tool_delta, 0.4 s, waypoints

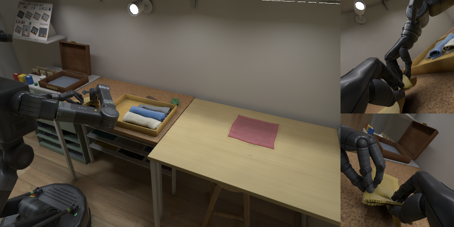R -537 783 1394, -34 92 20, -43 -34 84, 5, tips 15 32 125, 20 52 126, 3 52 125, -12 47 121, -28 49 110. L -598 773 1358, 64 72 26, -64 70 -32, 2, tips 15 -36 125, 21 -53 126, 4 -54 126, -13 -54 122, -29 -56 111. Base. Camera 1602, 0 54 84, 100 1 0

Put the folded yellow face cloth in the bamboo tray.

R500501499500500500495t502522493i499488495m501494497r500500500l500501500 L501512492500500500539t500517499i500479499m500479499r501479499l502480499
